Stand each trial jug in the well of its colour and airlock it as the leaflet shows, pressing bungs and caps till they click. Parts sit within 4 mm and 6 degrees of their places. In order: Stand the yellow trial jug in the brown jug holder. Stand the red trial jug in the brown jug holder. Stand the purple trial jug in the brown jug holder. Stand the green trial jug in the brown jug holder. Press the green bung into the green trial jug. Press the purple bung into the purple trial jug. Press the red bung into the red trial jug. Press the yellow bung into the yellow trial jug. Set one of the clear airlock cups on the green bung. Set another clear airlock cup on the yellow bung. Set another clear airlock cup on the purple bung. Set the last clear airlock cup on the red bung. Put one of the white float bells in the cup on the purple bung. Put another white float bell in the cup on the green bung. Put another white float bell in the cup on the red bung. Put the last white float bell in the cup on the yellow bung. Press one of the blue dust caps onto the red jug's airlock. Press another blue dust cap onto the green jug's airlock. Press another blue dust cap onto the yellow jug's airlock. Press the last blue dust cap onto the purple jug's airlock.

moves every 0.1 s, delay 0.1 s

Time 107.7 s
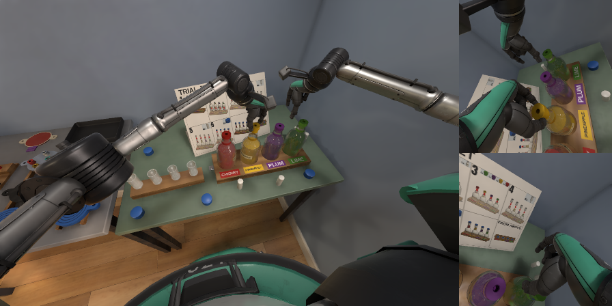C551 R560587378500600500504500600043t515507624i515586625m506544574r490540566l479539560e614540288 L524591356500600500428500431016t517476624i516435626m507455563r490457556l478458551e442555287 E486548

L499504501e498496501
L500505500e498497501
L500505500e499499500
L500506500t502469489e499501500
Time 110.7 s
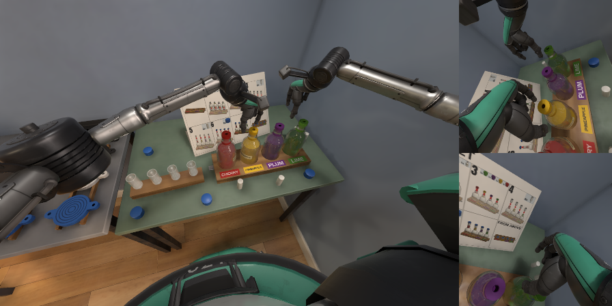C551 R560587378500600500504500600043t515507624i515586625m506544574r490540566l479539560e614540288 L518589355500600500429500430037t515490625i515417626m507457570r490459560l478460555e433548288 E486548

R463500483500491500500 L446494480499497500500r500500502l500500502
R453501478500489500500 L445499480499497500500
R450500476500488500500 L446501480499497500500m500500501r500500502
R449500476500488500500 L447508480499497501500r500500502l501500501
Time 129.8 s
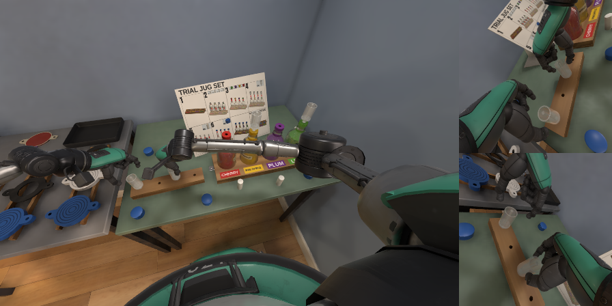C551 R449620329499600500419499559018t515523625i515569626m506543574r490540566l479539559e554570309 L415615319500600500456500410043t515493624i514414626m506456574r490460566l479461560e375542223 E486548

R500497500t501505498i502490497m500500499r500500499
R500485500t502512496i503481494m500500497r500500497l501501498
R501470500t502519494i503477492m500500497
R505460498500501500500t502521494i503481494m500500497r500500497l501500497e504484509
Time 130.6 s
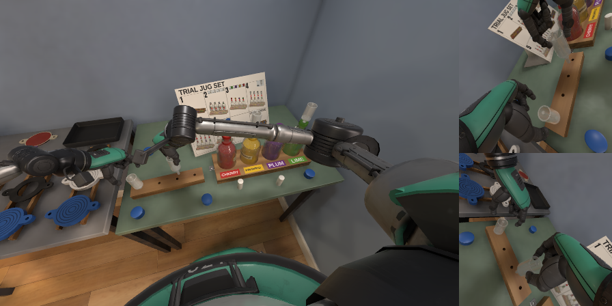C551 R459599325499600501425499566015t515524624i515566625m507543568r490540560l479539555e563563312 L416615319501600500456500410043t515493624i514414626m506456574r490460566l479461560e375542222 E486548

R550480488499512499500m500500497r500501497l501501498
R550479491499512499500
R550479494499513499500m500501497r500501498l500501498
R550478498499513499500e539485490
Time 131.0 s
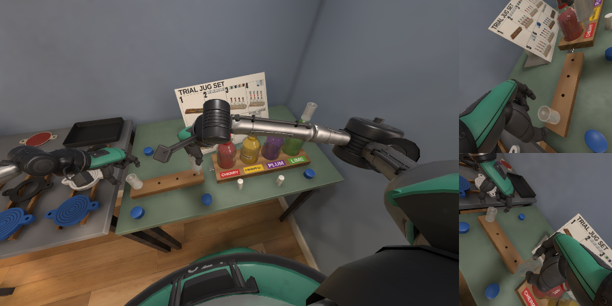C551 R480590321499600500438499578015t515524624i515566625m507544564r490541558l479540553e580560309 L415615319500600500456500410043t515493624i514414626m506456574r490460566l479461560e375542222 E486548

R550478501500513499500e539482488
R550477505500514499500m500501499r500501499l500501499e538481485
R549477508499514500500e537481481
R548477512499514500500e535480479
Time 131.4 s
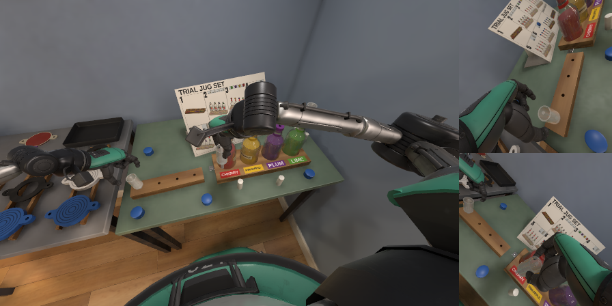C551 R498582323499600501452498588016t515524624i515566625m507545563r490542556l478541551e592554305 L415615319500600500456500410043t515493624i514414626m506456574r490460566l479461560e375542222 E486548

R547477516499514499500r499501499e532478479
R545476521499514499500e528478479
R544477524499514499500e524479479
R542477527500514499500
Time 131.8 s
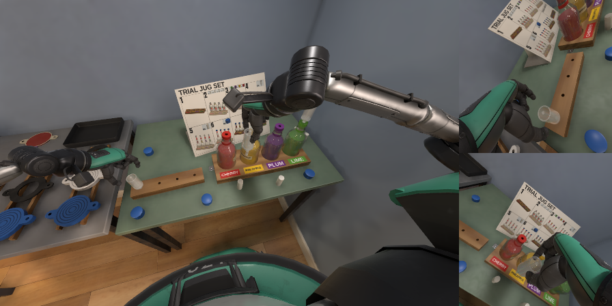C551 R520571332499600500473500596016t515524624i515566625m507545562r490542556l478542551e609543293 L415615319500600500456500410043t515493624i514414626m506456574r490460566l479461560e375542223 E486548

R540478530500514500500
R539482534500513500500
R538487537500513499500
R535490540500513499500
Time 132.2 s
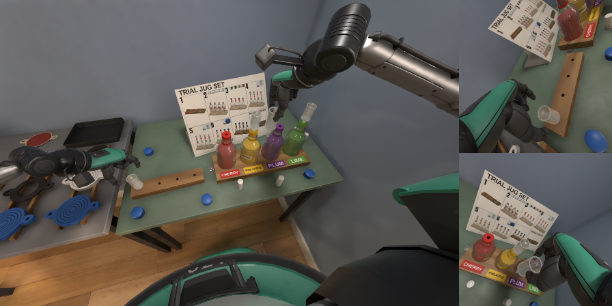C551 R535564344499600500490500600016t515524624i515566625m507545562r489543556l478542551e614539289 L415615319500600500456500410043t515493624i514414626m506456574r490460566l479461560e375542223 E486548

R532492541500513500500
R528499538500511500500
R522508532501509499500
R512519518501505499500
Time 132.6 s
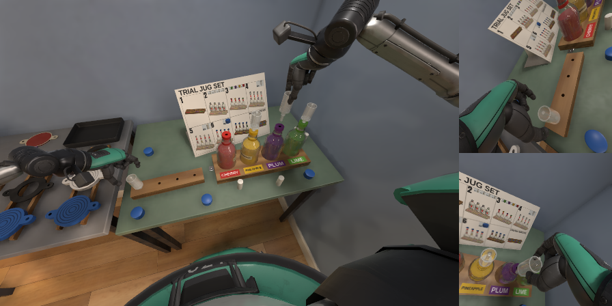C551 R547562360499600499507501600016t515524624i515566625m507545562r489543556l478542551e614539289 L415615319500600500456500410043t515493624i514414626m506456574r490460566l479461560e375542223 E486548

R503526506
R500519500
hold
hold
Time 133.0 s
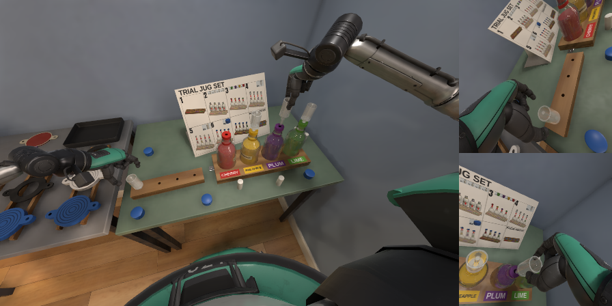C551 R549570364499600500510500599016t515524624i515566625m507545562r489543556l478542551e614541288 L415615319500600500456500410043t515493624i514414626m506456574r490460566l479461560e375542223 E486548

hold
R499500500
R499502500501500500500
R499504500502500500500
R499505500502500499500
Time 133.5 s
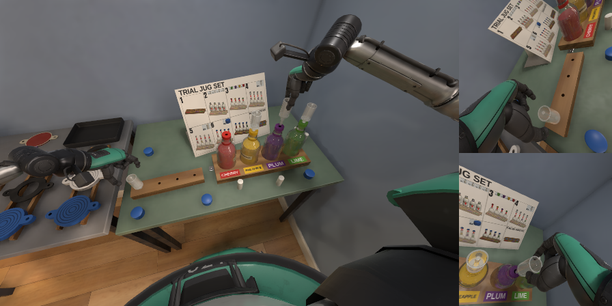C551 R549570364499600501510499599016t515524624i515566625m507545562r489543556l478542551e614541288 L415615319500600500456500410043t515493624i514414626m506456574r490460566l479461560e375542223 E486548

R499505500502500499500
R499506500
R500506500
R500506500
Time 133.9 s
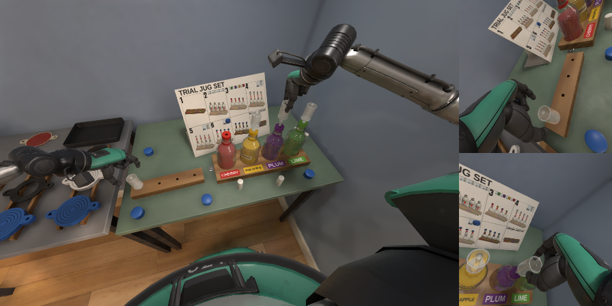C551 R549573364500600503510497599016t515524624i515566625m507545562r489543556l478542551e614541288 L415615319500600500456500410043t515493624i514414626m506456574r490460566l479461560e375542223 E486548

R500505500
R500505500
R500505499t500520495r500501500
R500506499
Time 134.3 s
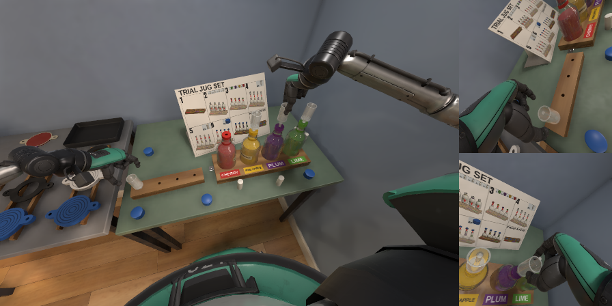C551 R549576364500600503510497599016t515524624i515566625m507545562r489543556l478542551e614542287 L415615319500600500456500410043t515493624i514414626m506456574r490460566l479461560e375542223 E486548

R500506500
R500506500
R500505500
R500505500
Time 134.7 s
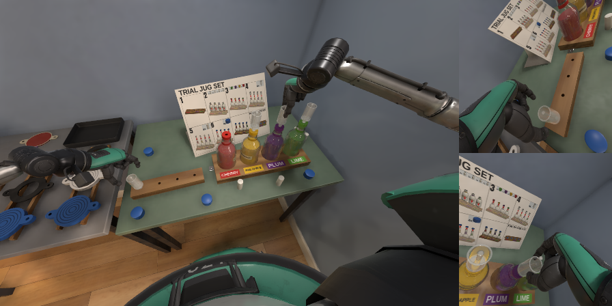C551 R549578364500600503510497599016t513524624i515566625m507545562r490543556l478542551e615542287 L415615319500600500456500410043t515493624i514414626m506456574r490460566l479461560e375542223 E486548

R500505500t503520494
R500500500
R500499500
hold
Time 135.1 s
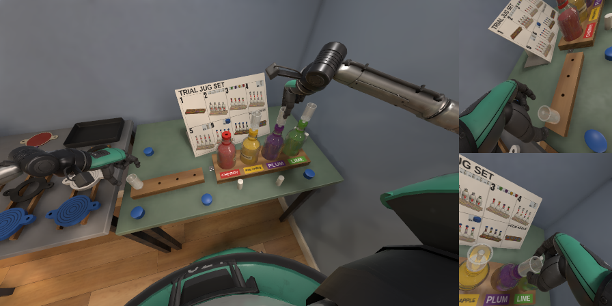C551 R549579364500600503510497599016t514525624i515566625m507545562r490543556l478542551e615542287 L415615319500600500456500410043t515493624i514414626m506456574r490460566l479461560e375542223 E486548

hold
hold
hold
Rt502517496i503483495 L502509497t500499500
R500501500t501507499i501493499 L503518495t500493500i500505500
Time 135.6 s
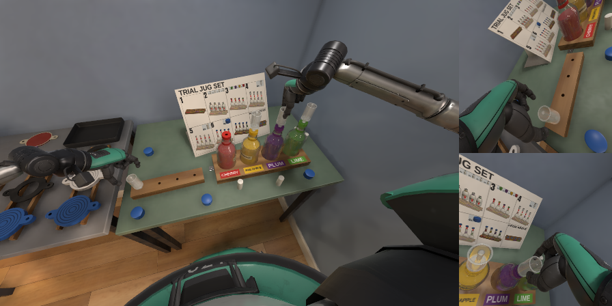C551 R549579364500600503510497599016t514525624i515566625m507545562r490543556l478542551e615542287 L415615319500600500456500410043t515493624i514414626m506456574r490460566l479461560e375542223 E486548

Rt500499500i500501500 L502516496t500488500i500510500
R501499500t500499500 L501508499t500489500i500510500
R501486500t500499500i500501500 Lt500490500i500511500
R504472503t500498500i500502500 Lt500491500i500513500
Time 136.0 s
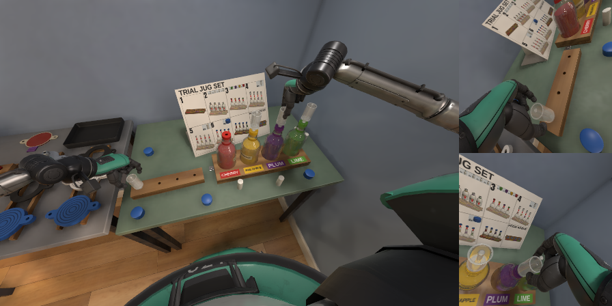C551 R549578364500600503510497599019t514522624i515568625m507545562r490543556l478542551e615542287 L416621318500600500456500410026t515481624i515423626m506456574r490460566l479461560e375543223 E486548

R514467514500498500500t500496500i500505500m500500501 Lt500491500i500507499
R525471525499497500500t501490500i500511500m500499505r500500503l500499501 L499497499t500497500i500507499
R533482533499496500500t501493500i500510500m500499506r500498506l501498505 L500486500t501498499i501508498
R538494537499495500500m500500506r501496505l500499504 L501472501t501490497i502516496m500500498r500500498l500500498
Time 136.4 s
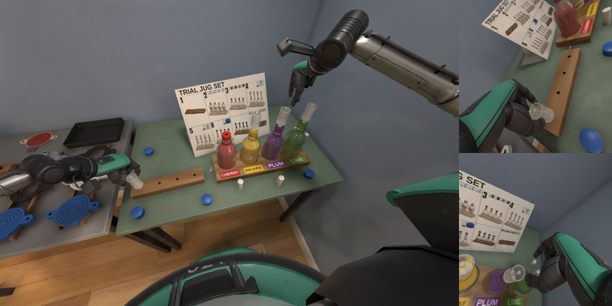C551 R555567369500600503508497600027t514518624i515574625m507545564r490543557l478541551e614540288 L416621318500600500456500410017t514475625i515431626m506456574r490460566l479461560e375543223 E486548

R540503538499495500500m500500506r500498505l500499502 L504460502t502480494i503521494m500500497r500500497l501500497
R538509536500496500500m500499505r500499505l501498503 L510456503t502477494i503521494m500500497
R530524529501497500500r500501503l501499503 L523462508m500500497r500500497l501499497
R522540521501497500500r500500502l501499502 L536470514t502478494m500500497r499500497
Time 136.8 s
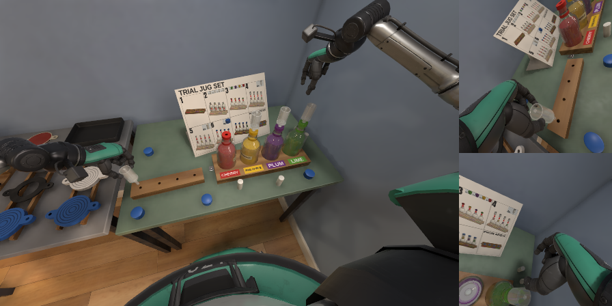C551 R570567385500600501501499600033t515514624i515580625m507544572r490540564l478539556e613541290 L418606318500600500456500410015t515476624i515434625m506456571r491460563l479461557e375540221 E486548

R518550517500498500500l500500501 L543474517m500500497l500500498
R516552515500498500500m499500501l500500501 L544475517m500500497r500500497l500500498e506499535
R514553514 L545475516
R514553513501499499500l500501501e494511504 L544475516m500500497r500499497l500499498
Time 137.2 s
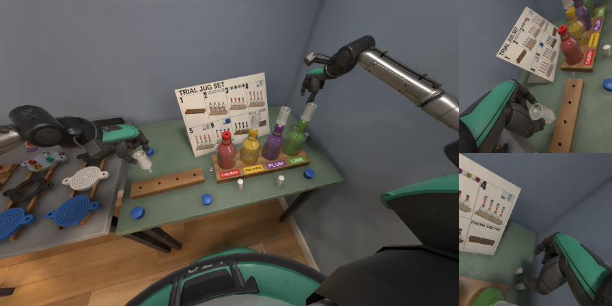C551 R579588394499600500497500600033t515514624i515580625m506543574r490540566l479538558e610547291 L437593326500600500456500410015t515475624i515434626m506456567r490460559l479460554e377540237 E486548

R514553513500498499500 L544475516
R515552514 L543475516
R514553513500498500500 L544475516500500499500m500499498r500499499l500499499
R513551512 L544474517
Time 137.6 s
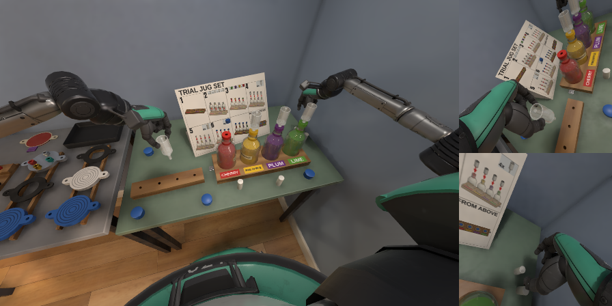C551 R585610400499600499495501600033t515514624i515580625m506543574r490540566l478539559e605554295 L455582333500600500456500410015t515475624i515434626m506456564r490459557l478459552e384539254 E486548

R509545508501499500500 L544475516e526489538
R504536503 L543474516r499499499l500499499
R501520500 L543474516
R500507500 L544475515
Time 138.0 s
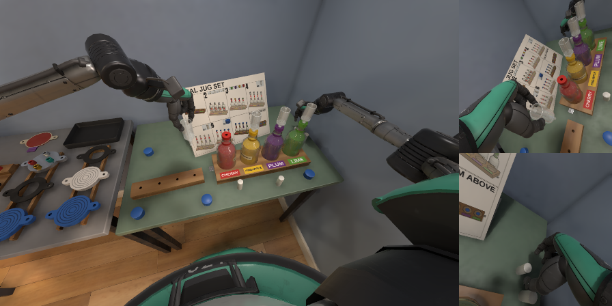C551 R588626403499600499493500600033t515514624i515580625m506543574r490540566l478539559e599559297 L472573339500600500456500410016t515475624i515434626m506455563r490458557l478458551e393536266 E486548

L544475515
L543477516e537485526
L539490515e534489521
L532506512
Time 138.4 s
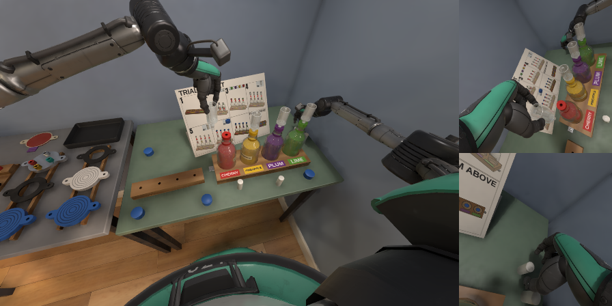C551 R588628403499600500493500600033t515514624i515580625m506543574r490540566l478539559e598560298 L490563347500600500456500410016t515475624i515434626m506455563r489457556l478458551e408531280 E486548

L518520507
L506525502
L499518499
hold
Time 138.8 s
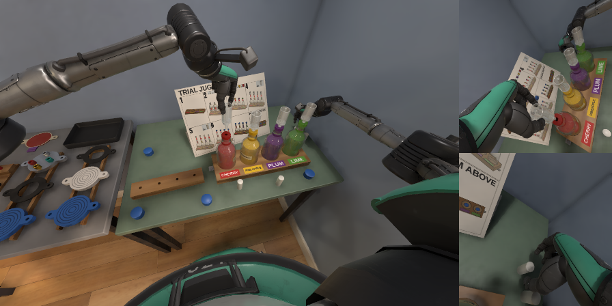C551 R588628403499600500493500600033t515514624i515580625m506543574r490540566l478539559e599560298 L499570350500600500456500410016t515475624i515434626m506455563r489457556l478458551e415533284 E486548

hold
L500500500
hold
L500500500
